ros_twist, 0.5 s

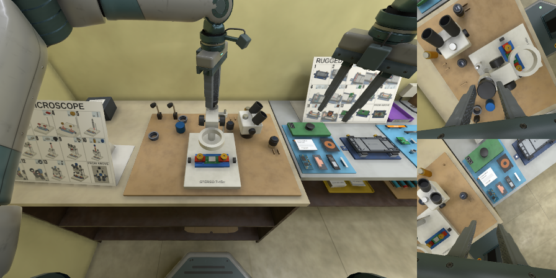R 467 -324 300, 0 0 -100, -71 -71 0, 47. L 612 -14 233, 0 0 -100, -93 37 0, 47. Base. Head 0 48. Camera 134 -2 561, 67 0 -74, 0 -100 0

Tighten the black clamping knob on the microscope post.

right_twist: {linear: {x: 0.000, y: 0.000, z: 0.000}, angular: {x: 0.00, y: 0.00, z: 0.00}}
right_gripper: {position: 0.047}
left_twist: {linear: {x: -0.001, y: 0.000, z: 0.000}, angular: {x: 0.01, y: 0.01, z: 0.62}}
left_gripper: {position: 0.047}
cmd_vel: {linear: {x: 0.000, y: 0.000}, angular: {z: 0.000}}
head: {pan: 0.00, tilt: 0.00}
